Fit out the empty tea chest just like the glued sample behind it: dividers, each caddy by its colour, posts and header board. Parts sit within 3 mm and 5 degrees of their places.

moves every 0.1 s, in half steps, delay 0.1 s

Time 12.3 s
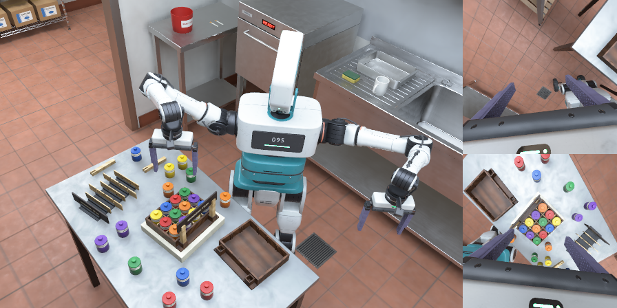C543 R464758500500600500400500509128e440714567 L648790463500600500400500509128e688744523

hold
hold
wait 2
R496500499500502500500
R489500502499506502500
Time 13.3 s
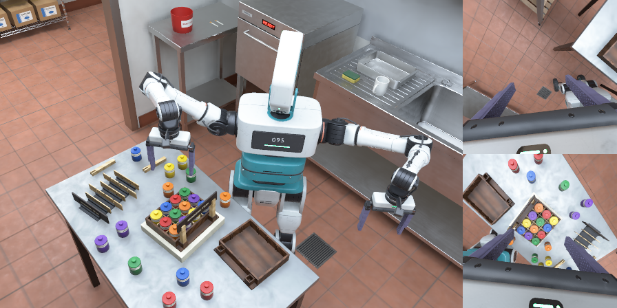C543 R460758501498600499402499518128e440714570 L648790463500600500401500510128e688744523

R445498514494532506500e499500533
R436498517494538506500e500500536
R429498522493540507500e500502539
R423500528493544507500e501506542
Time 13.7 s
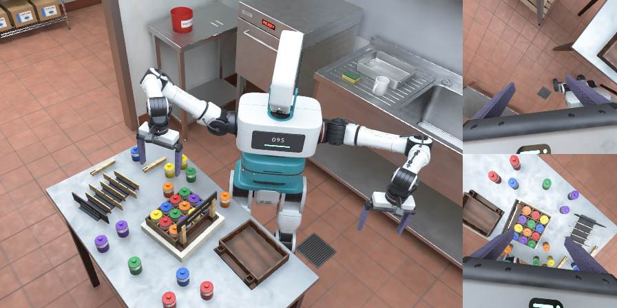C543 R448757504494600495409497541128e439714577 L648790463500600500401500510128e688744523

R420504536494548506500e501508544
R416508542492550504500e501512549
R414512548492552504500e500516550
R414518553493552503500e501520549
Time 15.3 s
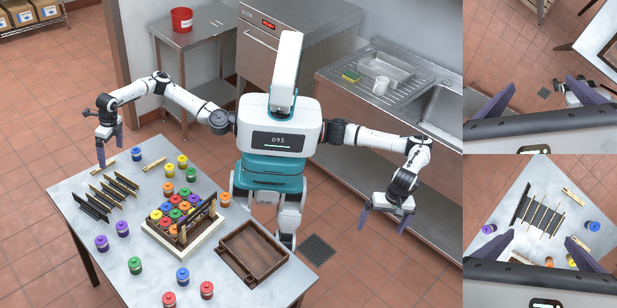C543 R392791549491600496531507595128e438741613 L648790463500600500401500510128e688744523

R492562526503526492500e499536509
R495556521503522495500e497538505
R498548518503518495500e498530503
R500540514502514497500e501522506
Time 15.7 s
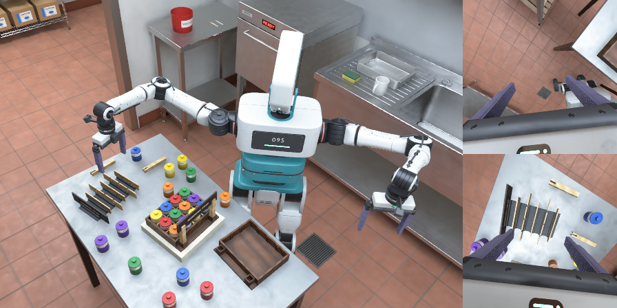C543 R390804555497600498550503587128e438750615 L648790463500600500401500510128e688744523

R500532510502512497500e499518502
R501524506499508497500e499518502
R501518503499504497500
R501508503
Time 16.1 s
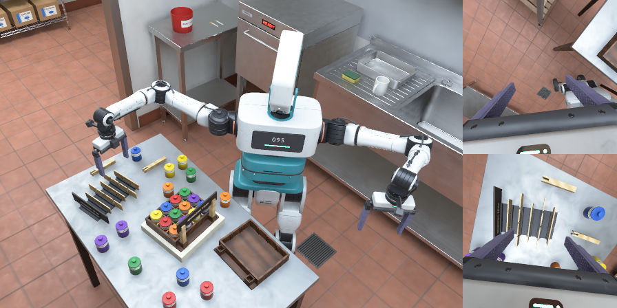C543 R390812558500600500557501582128e438754615 L648790463500600500401500510128e688744523

hold
hold
hold
R500514500502502501460
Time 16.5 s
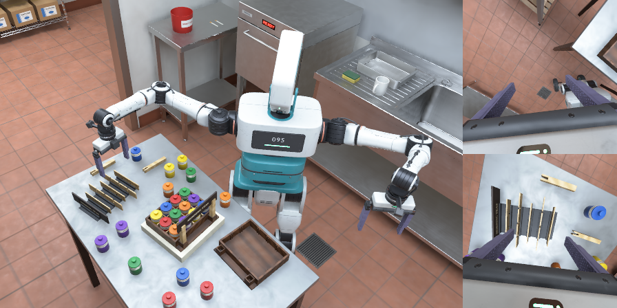C543 R390813558500600500558500582128e438755616 L648790463500600500401500510128e688744523

R500532500502502501460
R500554500500502500460
R499568502500500500500e502510504
R500574500500500500460e498514499
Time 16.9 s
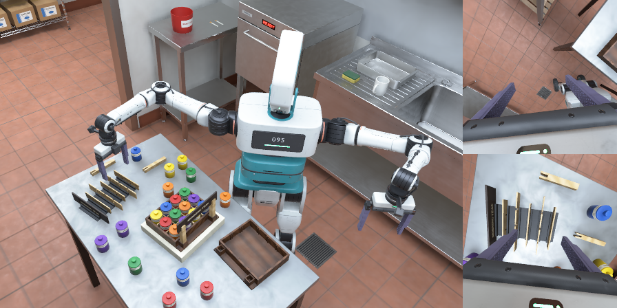C543 R390822558500600500559500581101e438755616 L648790463500600500401500510128e688744523

R500570500500500500460e498514499
R500554500500500500460
R500536500499500502475
R500518500
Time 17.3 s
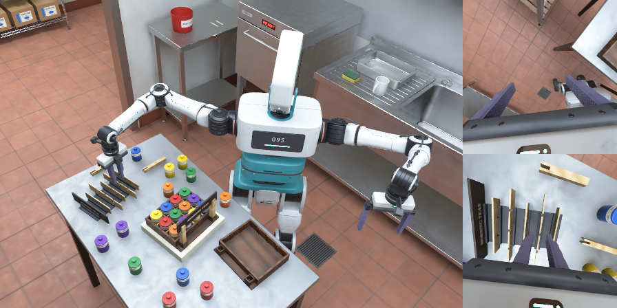C543 R390835558500600501559499581026e437757615 L648790463500600500401500510128e688744523

R502506501500500500500
R500500500
hold
R500500500
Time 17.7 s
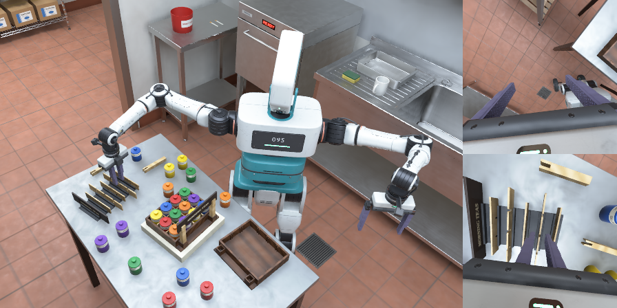C543 R390837558500600501559500581026e437758615 L648790463500600500401500510128e688744523

R500508500
R500518500498498499500
R501524498
R501526498
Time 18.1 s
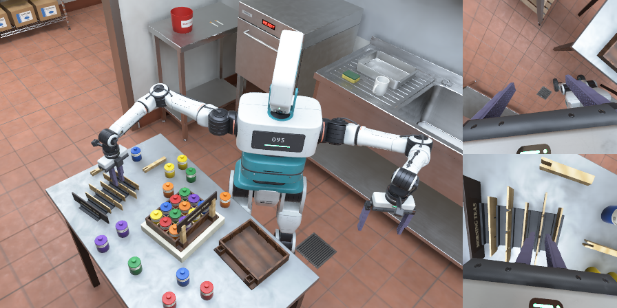C543 R390839558500600500558500581026e437758615 L648790463500600500401500510128e688744523

R500522500
R500518500500500500474
R500510500
R500504500
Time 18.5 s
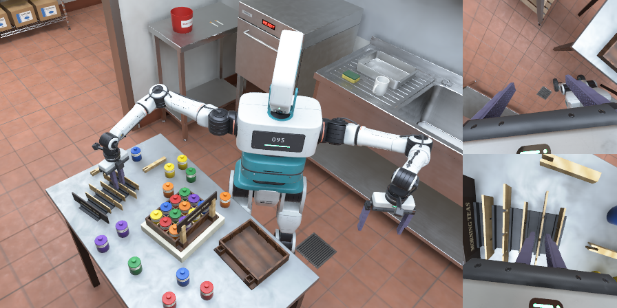C543 R390844558500600500558500581026e437758614 L648790463500600500401500510128e688744523

hold
hold
hold
hold
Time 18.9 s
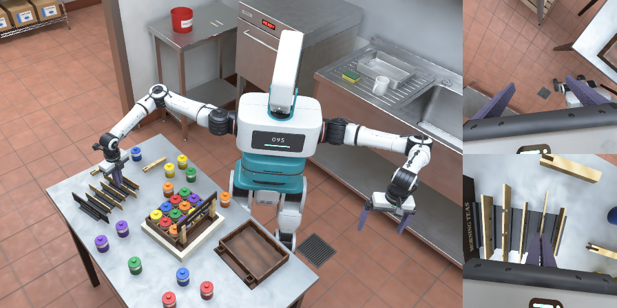C543 R390844558500600500558500581004e437758614 L648790463500600500401500510128e688744523

hold
R500484500
R500464500e506502509
R503440499
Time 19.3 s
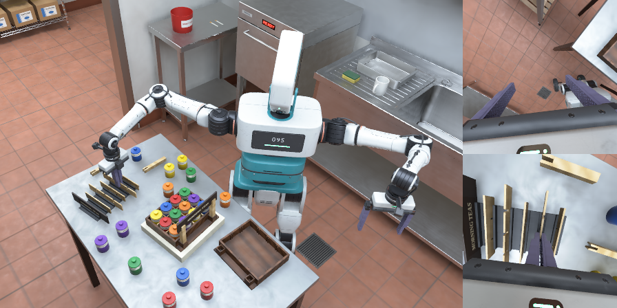C543 R390841558500600500558500581003e437758614 L648790463500600500401500510128e688744523

R501418498
R503398499
R508384496500500500500e502488501
R521380483500502500500e499488497
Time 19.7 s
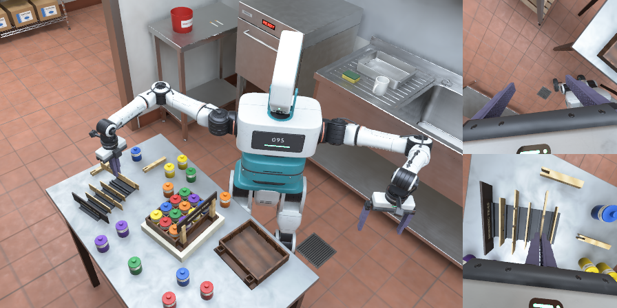C543 R391822558500600500558500581003e438756616 L648790463500600500401500510128e688744523

R536386471499502502500e497466491
R559406453499502502500e500448490
R577430439496504502500e502444489
R591456426494504501500e499462487
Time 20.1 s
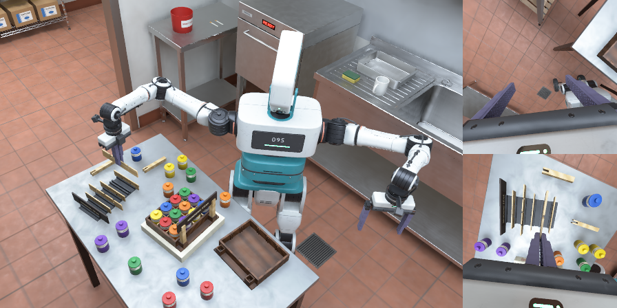C543 R400799550498600498560503580003e438749615 L648790463500600500401500510128e688744523

R599476422494504501500e488488478
R601488419494506501500
R603494420494506501500
R604496421493504503500
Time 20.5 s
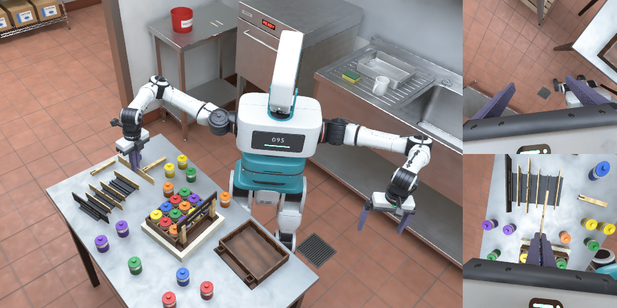C543 R421794533495600495563507578003e436744610 L648790463500600500401500510128e688744523

R606496422493504503500
R606494425494506501500
R605494431494506501500
R591496443494504501500
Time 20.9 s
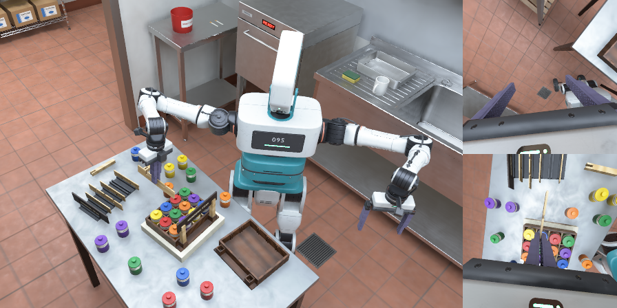C543 R444793517492599492565512575003e428748594 L648790463500600500401500510128e688744523

R574498458496502502500
R565498464497502501500e497540401 Le500502500
R565496464497502501500e504516408 Le500502500
R571494463496504502500e509494412 Le500500500
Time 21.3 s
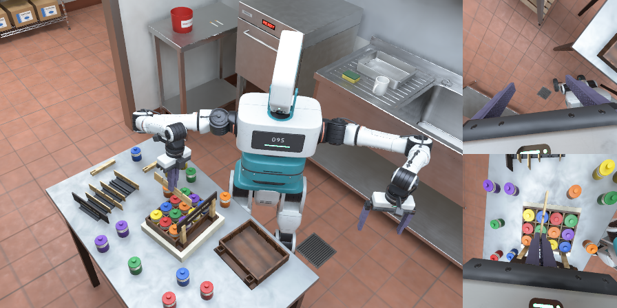C543 R460792508490599489567515573003e425759570 L648790463500600500401500510128e688744523

R572496464498504503500e515484414 Le500500500
R583496462496502502500e524476408 Le500500500
R601494457496504502500e536458396
R614494456495504504500e551438392
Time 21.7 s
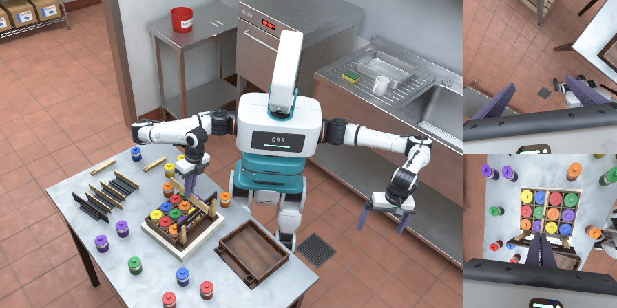C543 R477791500487598487568519571003e428756550 L648790463500600500401500510128e688744523

R620492458495504504500e564420401
R622492462494504501500e577410414
R623492465494506501500e590404428
R622494466493506503500e602420431
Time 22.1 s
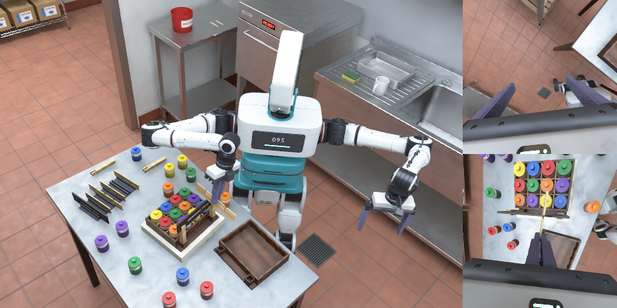C543 R503789491482597485570524567003e443739527 L648790463500600500401500510128e688744523

R622498466493504503500e609448431
R622510466496504502500
R618530469497504501500
R603556473497502501500
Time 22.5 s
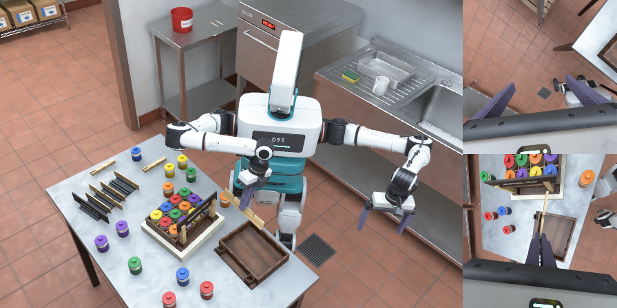C543 R529790484477596482572529563003e467726512 L648790463500600500401500510128e688744523

R582586478496502499500
R556608485
R532620492
R514616497499498497500
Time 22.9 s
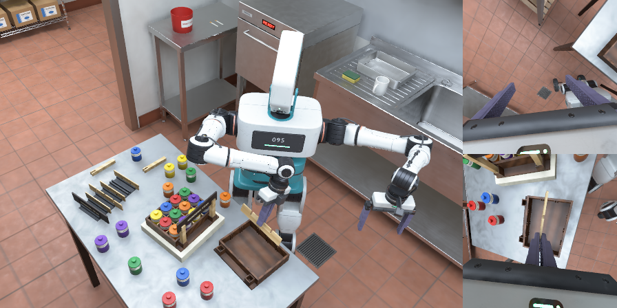C543 R544809479475595481573531561003e486733502 L648790463500600500401500510128e688744523

R504602501
R502580501e507538490
R501556503
R500532500
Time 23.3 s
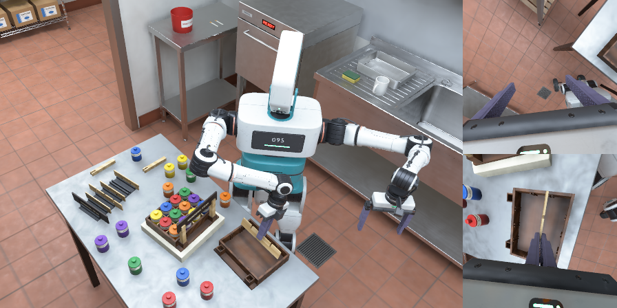C543 R545830479476595480572531562003e489743498 L648790463500600500401500510128e688744523

R500514500
hold
hold
R501504503
R502510504
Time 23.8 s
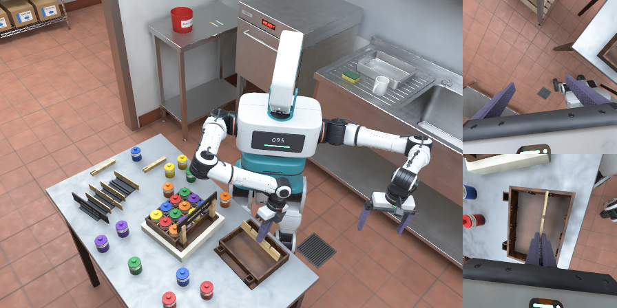C543 R545833479476595480572531562003e489746497 L648790463500600500401500510128e688744523

R502514504498500499500
R502512501
R502508501
hold
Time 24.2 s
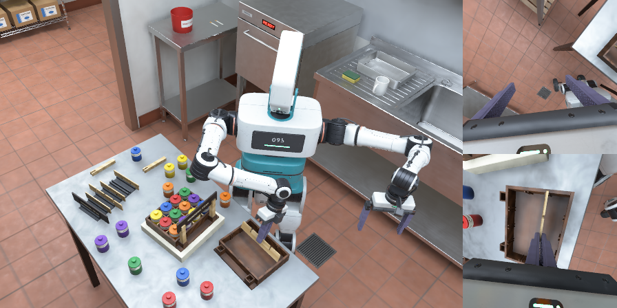C543 R545835480477595480573531561003e490747497 L648790463500600500401500510128e688744523

R502506501
R502506501501500498500
R503506502502500497500
R503504502507500493500
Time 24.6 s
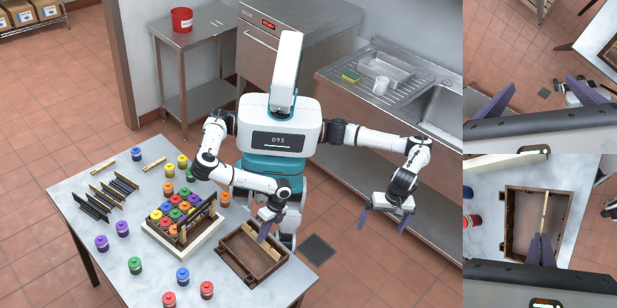C543 R546836480477595480573531561003e490747497 L648790463500600500401500510128e688744523

R502506501515500481500
R498510499523500472500
R497514498525500471500
R495514497521500476500
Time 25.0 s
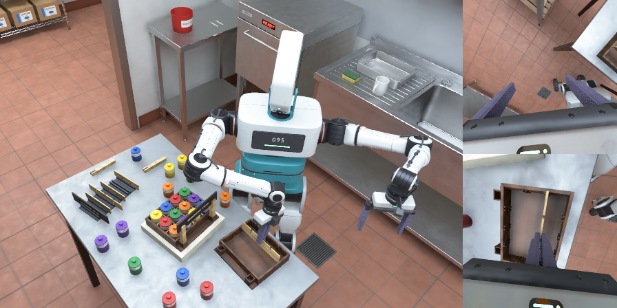C543 R546836480488599490575516564003e482750499 L648790463500600500401500510128e688744523

R497514498512500486500
R498512499
R500508500
hold
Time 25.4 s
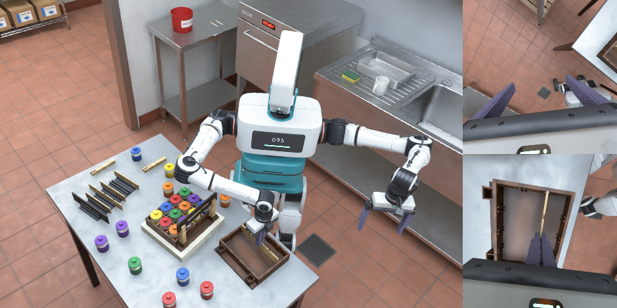C543 R545839479500600500576500565003e475755500 L648790463500600500401500510128e688744523

R500500500
hold
R500500500
R500508500
R500518500
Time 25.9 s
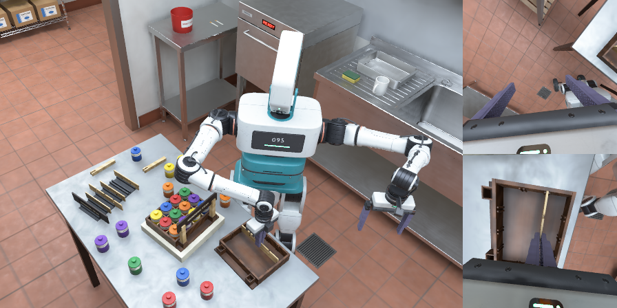C543 R545840479500600499576500565003e475755500 L648790463500600500401500510128e688744523

R500520500
R500516500501500498517
hold
hold
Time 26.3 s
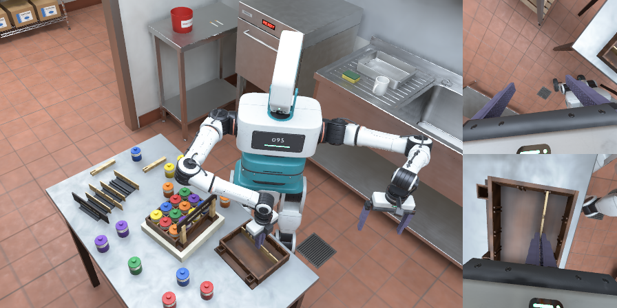C543 R545843480500600500576500565003e475757500 L648790463500600500401500510128e688744523

hold
hold
hold
hold
hold
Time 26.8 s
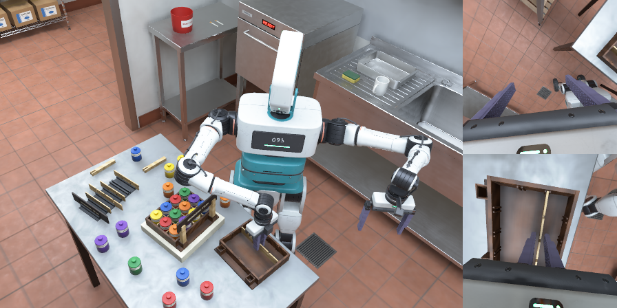C543 R545844480501600500576500565020e475758500 L648790463500600500401500510128e688744523

R498484499
R498466499500500500506
R500448500
R498440499
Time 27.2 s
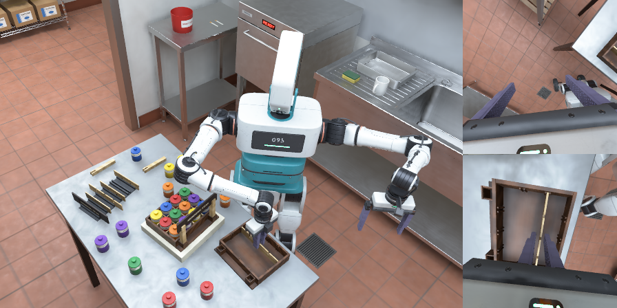C543 R545839479501600500576500565020e474756501 L648790463500600500401500510128e688744523

R485450494
R467468488
R444484476
R422494469500498500500
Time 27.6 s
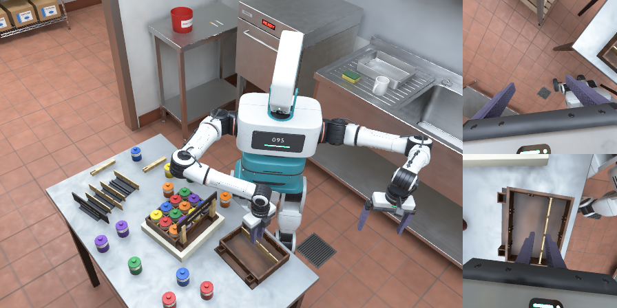C543 R540829477501600500576500565026e471751503 L648790463500600500401500510128e688744523

R403500461500496500500e440494535
R391502458502496501500e441498537
R388500456501496503500
R386500454499496502500
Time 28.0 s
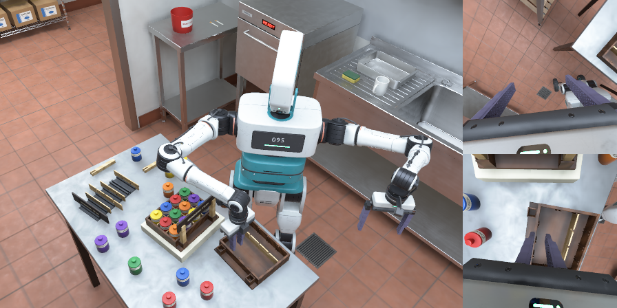C543 R518829469501600500575499567026e458750510 L648790463500600500401500510128e688744523

R386500454
R386500454500498500500
R385500456500496500500
R385500459499496502500
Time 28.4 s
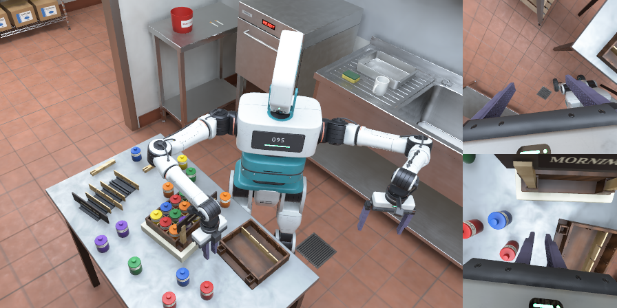C543 R493829459501600500573499568026e448752518 L648790463500600500401500510128e688744523

R385500463499496502500
R381500468499496502500
R378500480499496502500e484500516
R379500493499496502500e482500519
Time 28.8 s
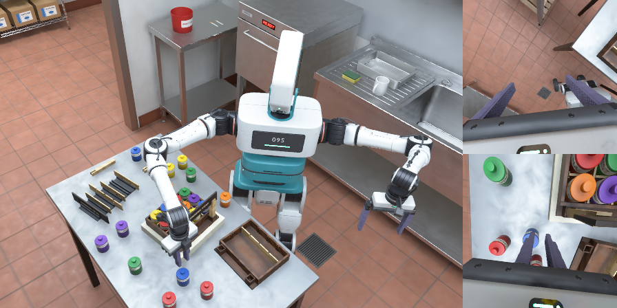C543 R468829452501600500571499571026e444754522 L648790463500600500401500510128e688744523

R378500505499494502500e478500529
R380500520
R384500535499496502500
R390500549499494502500
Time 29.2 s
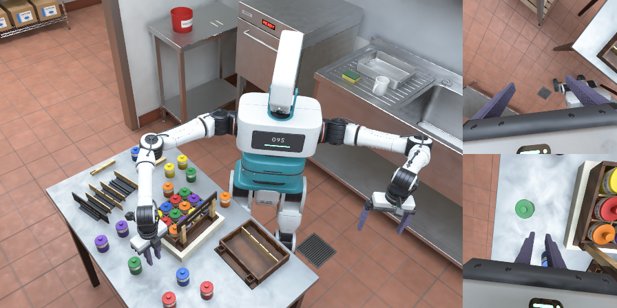C543 R441829454501600500568499573026e439754528 L648790463500600500401500510128e688744523

R397500563
R404500575502496501500
R413500586502496501500
R423498593500496500500
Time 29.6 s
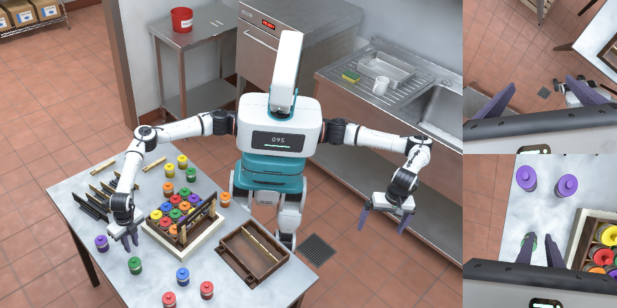C543 R419829469500600500565500576026e432756541 L648790463500600500401500510128e688744523

R430498600500496500500
R437500604502496501500
R440500607502496501500
R442500608
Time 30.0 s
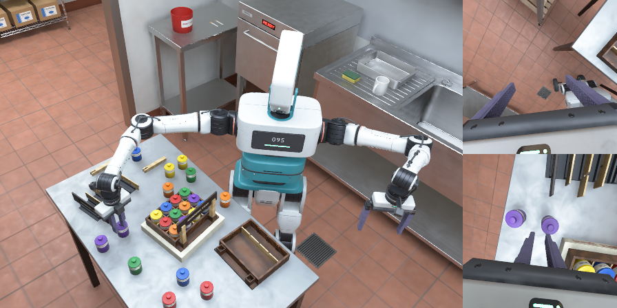C543 R404829491500600500563500578026e426757561 L648790463500600500401500510128e688744523

R443500609500496500500
R443500609
R443500609503496499500e510514572
R444500607503496499500e511518563
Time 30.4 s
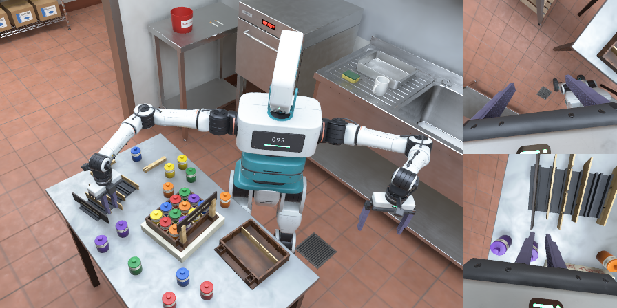C543 R392829515500600499561501579026e425760581 L648790463500600500401500510128e688744523

R446500601
R450504592500498500500
R460518574502498501500
R473530551502498501500
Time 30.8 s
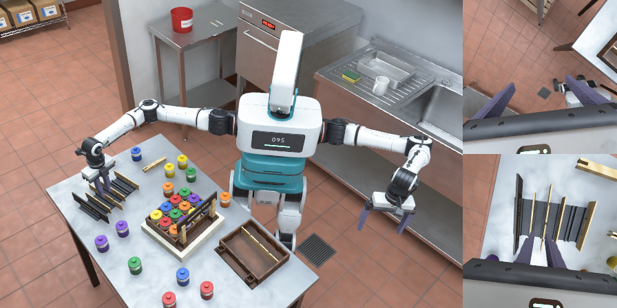C543 R381830536500600500559500581026e428763594 L648790463500600500401500510128e688744523

R487534527
R495530511
R499518502
hold
